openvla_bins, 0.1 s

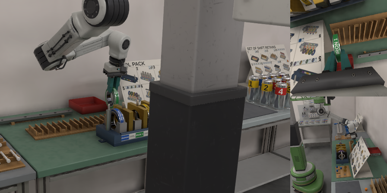R -146 -34 1752, -18 88 44, -83 10 -54, 18. Base. Camera 584, 5 -97 -26

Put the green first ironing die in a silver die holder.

132 116 118 128 128 128 0 128 128 128
